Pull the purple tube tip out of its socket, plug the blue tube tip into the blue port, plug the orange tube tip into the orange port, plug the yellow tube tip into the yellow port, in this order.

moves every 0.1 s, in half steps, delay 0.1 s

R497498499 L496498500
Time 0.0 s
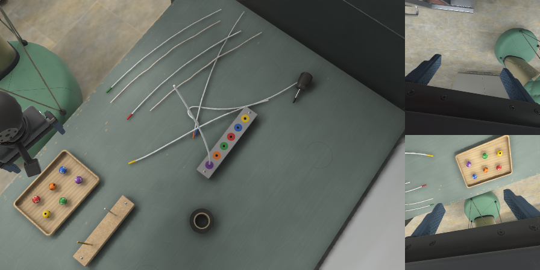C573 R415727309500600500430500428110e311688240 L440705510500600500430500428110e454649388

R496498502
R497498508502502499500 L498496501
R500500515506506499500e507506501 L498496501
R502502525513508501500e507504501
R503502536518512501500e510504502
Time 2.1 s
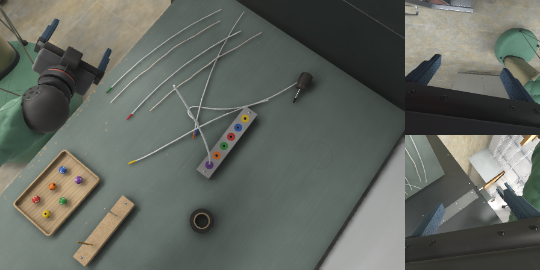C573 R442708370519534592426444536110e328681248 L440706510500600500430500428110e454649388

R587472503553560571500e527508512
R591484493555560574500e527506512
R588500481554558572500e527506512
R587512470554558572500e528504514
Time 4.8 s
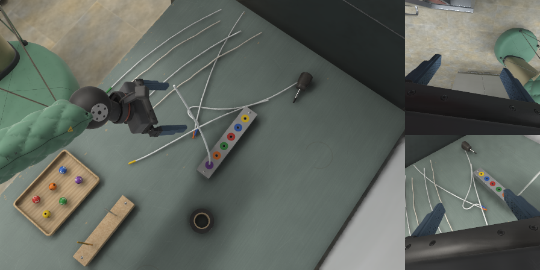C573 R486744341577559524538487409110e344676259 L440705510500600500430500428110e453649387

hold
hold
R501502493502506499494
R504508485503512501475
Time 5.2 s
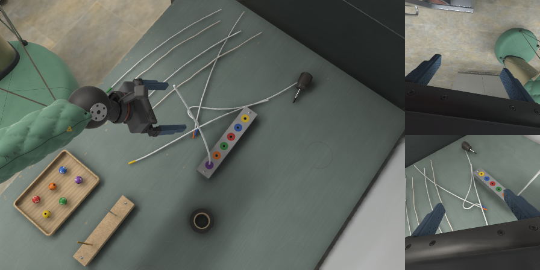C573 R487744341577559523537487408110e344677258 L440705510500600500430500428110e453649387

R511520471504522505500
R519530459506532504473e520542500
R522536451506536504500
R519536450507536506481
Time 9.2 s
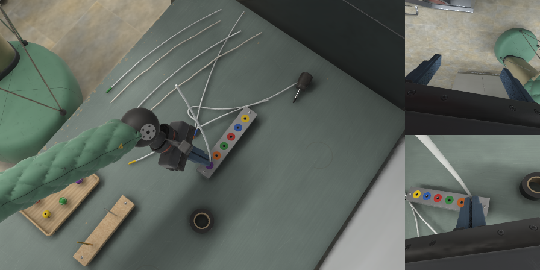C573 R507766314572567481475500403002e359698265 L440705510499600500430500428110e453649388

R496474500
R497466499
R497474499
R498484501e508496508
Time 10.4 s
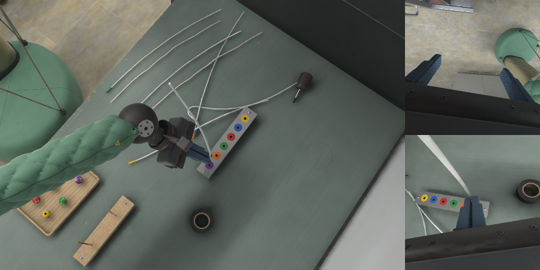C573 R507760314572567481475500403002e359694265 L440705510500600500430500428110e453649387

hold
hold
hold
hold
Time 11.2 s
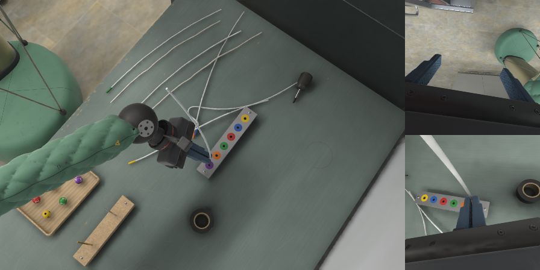C573 R507760314572567481475500403002e359694265 L440705510500600500430500428110e453649387

hold
hold
hold
hold
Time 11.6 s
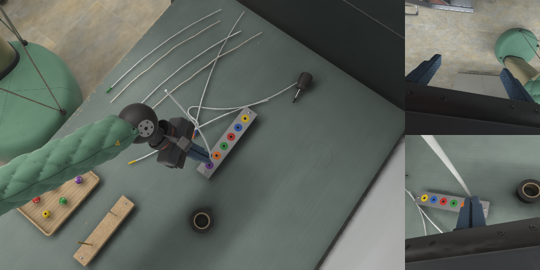C573 R507760314572567481475500403002e359694265 L440705510500600500430500428110e453649387

hold
hold
R490498502500498504500
R479500507498494510500
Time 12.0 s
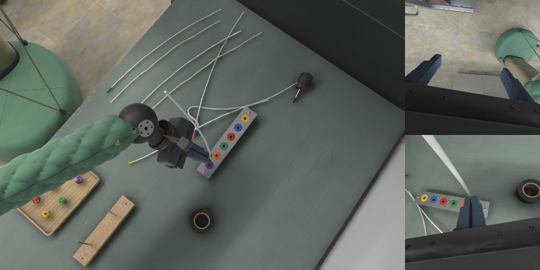C573 R506760314571568482475500403002e359694265 L440705510500600500430500428110e453649387

R464500514495490519500
R449502518493486529500
R442502521493484534500e502470510
R440504522493484534500e502474510
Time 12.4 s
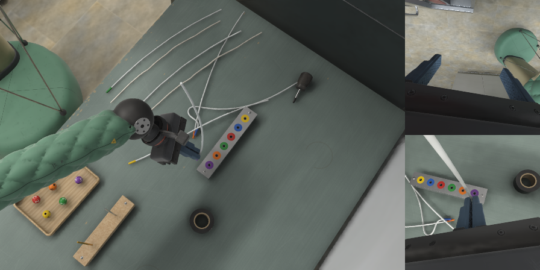C573 R497761317559579485486492401002e357687266 L440705510500600500430500428110e453649388

R439504520491484534500e507482512
R437504521492482536500e510488513
R437504521492482536500e513492514
R436504519492484536500e513494514
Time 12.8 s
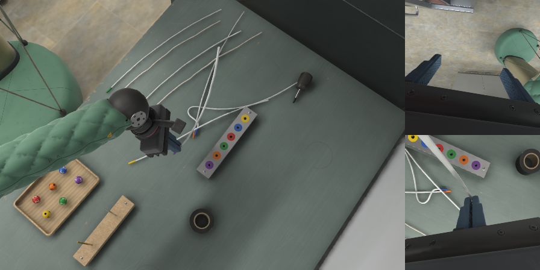C573 R484763322539591486502484401002e357681267 L440706510499600500430500428110e453649387

R438506519492484536500e516494517
R436508519492484536500
R438508519491484534500
R438510519491482534500
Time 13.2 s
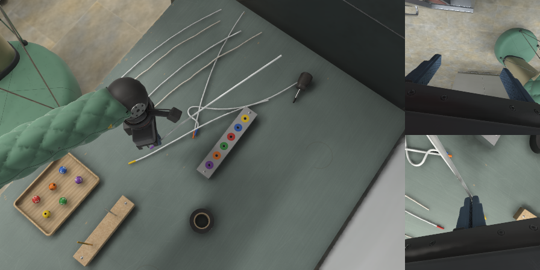C573 R473765326519597484517481403002e358679269 L440705510500600500430500428110e453649387

R438510519492484536500
R438510519492484536500e527502525
R437512517492484536500e527500527
R437512517491484534500
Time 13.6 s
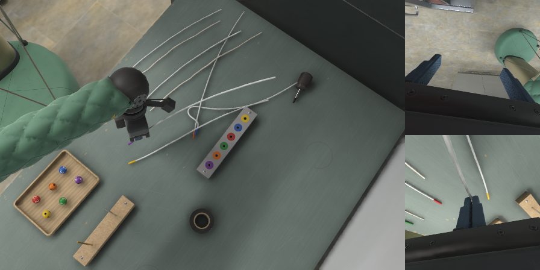C573 R459768330493597479536483408002e362677274 L440705510500600500430500428110e453649387

R437510517491484534500
R439510516491484534500
R440510518491484534500
R440508518491484534500e531508530
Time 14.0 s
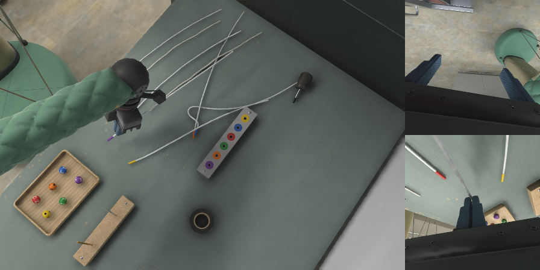C573 R446771334471591470551488415002e367677278 L440705510500600500430500428110e453649387

R441508515491484534500
R446508515492484532500
R453514512494486527500
R465518509495490519500
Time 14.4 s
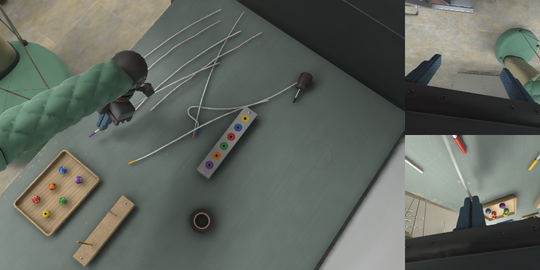C573 R435774337455581461563497422002e371678283 L440706510500600500430500428110e453649387

R478524505497496512500
R488524503498498505500
R494518501e513516510
R496512502500500500516
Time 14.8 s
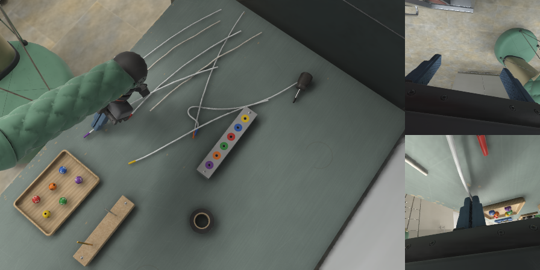C573 R432780338452577459564500424002e374681285 L440705510499600500430500428110e453649387

hold
hold
hold
hold
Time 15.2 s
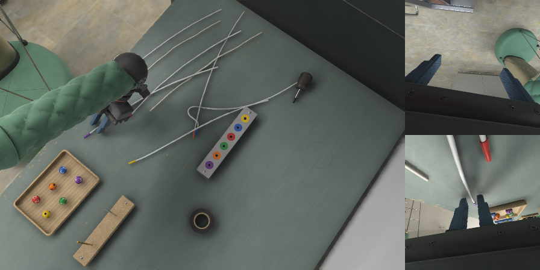C573 R432780338451577459564500423018e374681285 L440705510500600500430500428110e453649387

hold
hold
R500488500
R505474498
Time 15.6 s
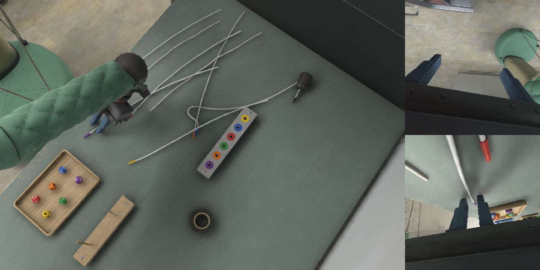C573 R432780338451577459564500423018e374681285 L440705510500600500430500428110e453649387

R520460496e508464529
R541452493502500499503e515454544
R568462492501500497500e526486543
R592482486501500497505e537526540
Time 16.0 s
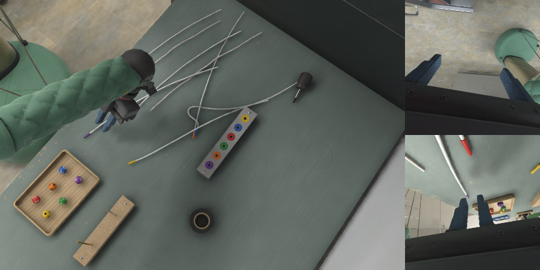C573 R442772337452578460564500423018e376673292 L440705510500600500430500428110e453649387

R600496480501500497500e544540544
R607498479501500497503e549548553
R606496482501500497500e549552557
R601496482503500497500e551554561
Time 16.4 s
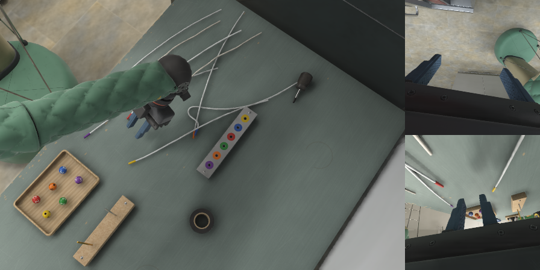C573 R465771333452579461564500423026e385681301 L440706510499600500430500428110e453649387

R590502482
R574512485500498496500
R546530486
R520542487
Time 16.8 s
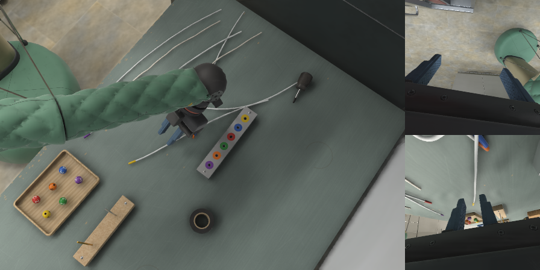C573 R480773330453580462564501423026e391688309 L440706510500600500430500428110e453649387

R513536481
R516522476e518538525 L496496500
R519506470
R523498468
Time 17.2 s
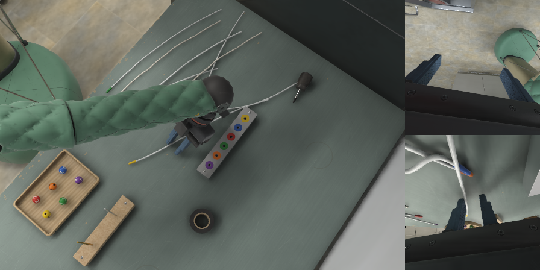C573 R485780324454580462564500423026e394695313 L440705510500600500430500428110e453649387

R524498465
R522496466
R514478476
R507460490499498498506
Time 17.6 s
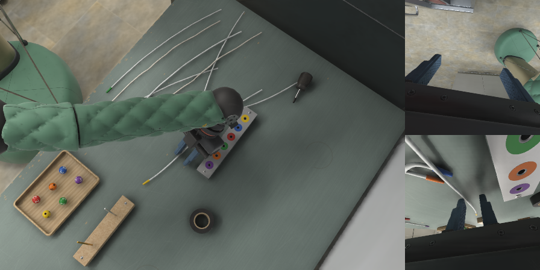C573 R490779317454580462564500423026e395699314 L440706510499600500430500428110e453649387

R504456514501494497500e506490524
R503462540503486497515
R506476569507476495500
R510492587510470493508
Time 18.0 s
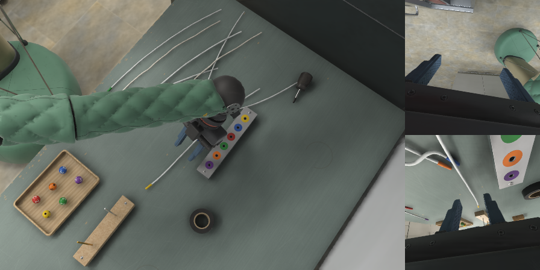C573 R492771325460582459572500430041e395692316 L440705510500600500430500428110e453649387

R513500593509468491500e514500536
R512498591509468491506e511498535
R510498583510470493500e510502533
R507498565508476494500
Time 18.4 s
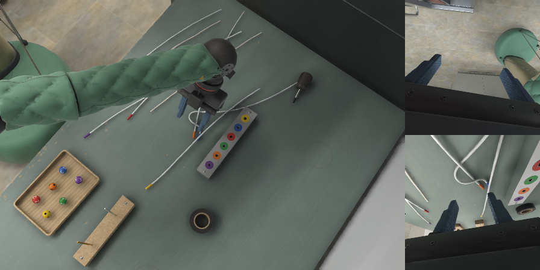C573 R495772345475587457586500449055e396688321 L440706510499600500430500428110e453649387

R504498540505486496500
R500498520504494498500
R498498505502498499500
hold
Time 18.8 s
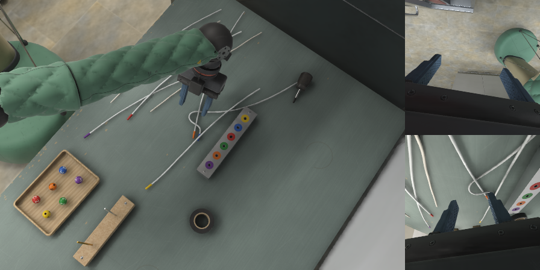C573 R496772351479588458590500456055e396688323 L440705510500600500430500428110e453649387

hold
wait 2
R494496487500504500496
R491498469500510500481
R486500434498518501500
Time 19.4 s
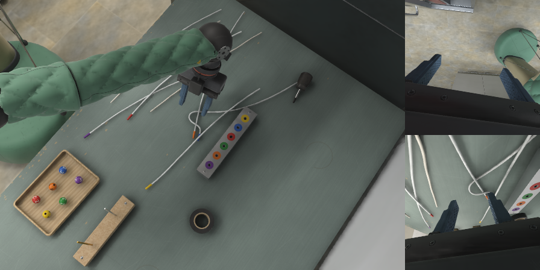C573 R496772349478588458589500454054e396688321 L440706510500600500430500428110e453649387

R481504408496526502479e493524470
R478506400496528502500e493524468
R480508410496526502496e495530474
R485516437498520501500e500536485
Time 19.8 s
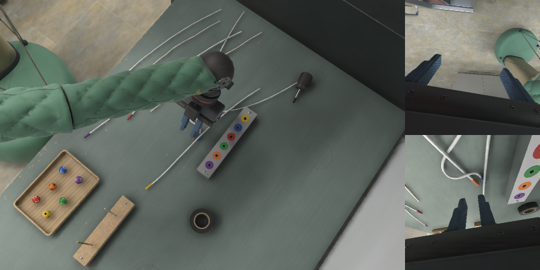C573 R492774330470587461579500438018e392690312 L440705510500600500430500428110e453649387

R489524461498512501500e508538499
R494524485
R498516495
R497508499
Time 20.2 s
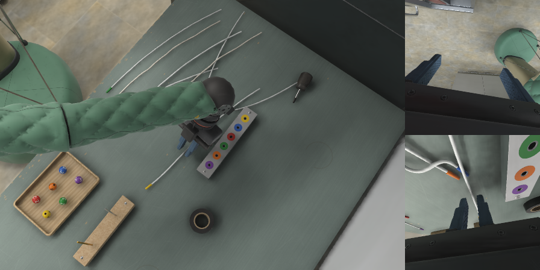C573 R491779323466587463574500432018e392693310 L440705510500600500430500428110e453649387

L496496500
hold
R497496499500500500482
hold
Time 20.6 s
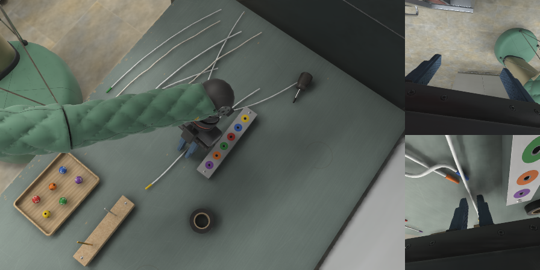C573 R491780322466586463574500433018e392694310 L440705510500600500430500428110e453649387

hold
hold
hold
hold
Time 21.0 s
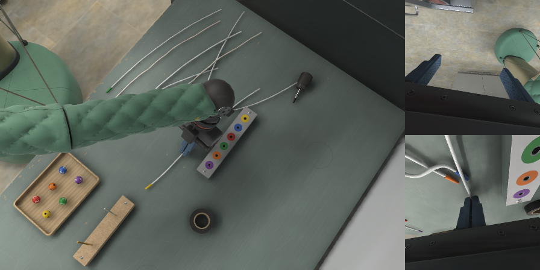C573 R491780322466586463574500433002e392694310 L440705510500600500430500428110e453649387

R496488500
R496480500
R493464503
R484454507
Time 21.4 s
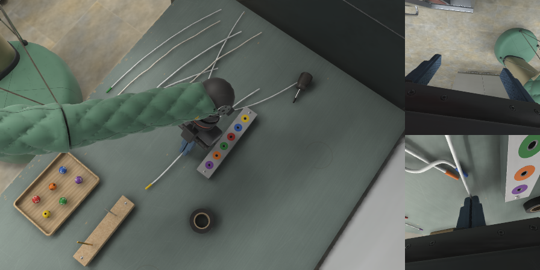C573 R491778322466586463574500433002e392693309 L440705510499600500430500428110e453649387

R463460514502496499500e488472488
R445474524502492499500
R429486531500492500500
R420498537501490502500e478480470
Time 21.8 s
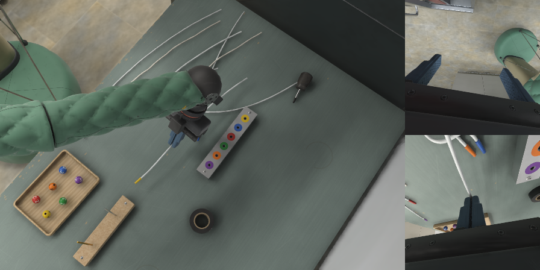C573 R482771327469587462577499436002e387684304 L440705510500600500430500428110e453649387

R418502538501490502500e481480476
R420502537501490502500e481484476
R431512532500492500500e487498481
R451520522500494500500e497512488
